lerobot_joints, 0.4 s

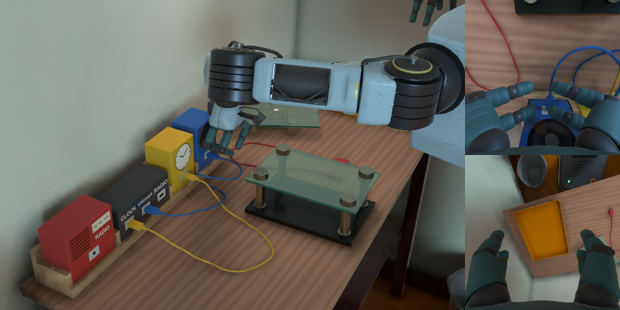R joints 123 89 -99 116 -78 111 120, 363 -393 1078, 0 0 -100, 0 100 0, 112, tips 19 -66 131, 19 66 131, -19 66 131, -19 -66 131. L joints 91 35 -112 84 -87 69 154, 526 176 837, 1 -1 -100, -27 96 -1, 22, tips 19 19 109, 19 -19 109, -19 -16 107, -19 15 106. Torso joints 681. Base. Camera -352 1058 1599, 60 -61 -52, -71 -70 1
{"right_j1.pos": 122.8, "right_j2.pos": 88.5, "right_j3.pos": -98.7, "right_j4.pos": 116.4, "right_j5.pos": -78.1, "right_j6.pos": 111.0, "right_j7.pos": 120.1, "right_grip.pos": 100, "right_thumb_x.pos": 18.6, "right_thumb_y.pos": -65.9, "right_thumb_z.pos": 131.1, "right_index_x.pos": 18.6, "right_index_y.pos": 65.7, "right_index_z.pos": 131.2, "right_middle_x.pos": -18.6, "right_middle_y.pos": 65.7, "right_middle_z.pos": 131.2, "right_ring_x.pos": -18.6, "right_ring_y.pos": -65.7, "right_ring_z.pos": 131.2, "left_j1.pos": 91.3, "left_j2.pos": 34.9, "left_j3.pos": -111.6, "left_j4.pos": 83.8, "left_j5.pos": -86.8, "left_j6.pos": 68.7, "left_j7.pos": 153.8, "left_grip.pos": 19, "left_thumb_x.pos": 18.6, "left_thumb_y.pos": 19.2, "left_thumb_z.pos": 109.0, "left_index_x.pos": 18.6, "left_index_y.pos": -18.6, "left_index_z.pos": 109.3, "left_middle_x.pos": -18.6, "left_middle_y.pos": -16.3, "left_middle_z.pos": 106.8, "left_ring_x.pos": -18.6, "left_ring_y.pos": 15.1, "left_ring_z.pos": 105.9, "t1.pos": 681.2, "forward.pos": 0.0, "left.pos": 0.0, "turn_left.pos": 0.0}

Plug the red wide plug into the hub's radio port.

{"right_j1.pos": 122.8, "right_j2.pos": 88.5, "right_j3.pos": -98.7, "right_j4.pos": 116.4, "right_j5.pos": -78.1, "right_j6.pos": 110.9, "right_j7.pos": 120.1, "right_grip.pos": 100, "right_thumb_x.pos": 18.6, "right_thumb_y.pos": -65.8, "right_thumb_z.pos": 131.2, "right_index_x.pos": 18.6, "right_index_y.pos": 65.7, "right_index_z.pos": 131.2, "right_middle_x.pos": -18.6, "right_middle_y.pos": 65.7, "right_middle_z.pos": 131.2, "right_ring_x.pos": -18.6, "right_ring_y.pos": -65.7, "right_ring_z.pos": 131.2, "left_j1.pos": 91.6, "left_j2.pos": 28.6, "left_j3.pos": -109.8, "left_j4.pos": 89.0, "left_j5.pos": -88.0, "left_j6.pos": 70.8, "left_j7.pos": 131.3, "left_grip.pos": 25, "left_thumb_x.pos": 18.6, "left_thumb_y.pos": 22.1, "left_thumb_z.pos": 109.0, "left_index_x.pos": 18.6, "left_index_y.pos": -21.6, "left_index_z.pos": 109.3, "left_middle_x.pos": -18.6, "left_middle_y.pos": -21.7, "left_middle_z.pos": 109.4, "left_ring_x.pos": -18.6, "left_ring_y.pos": 21.7, "left_ring_z.pos": 109.1, "t1.pos": 681.1, "forward.pos": -0.1, "left.pos": 0.0, "turn_left.pos": 0.0}
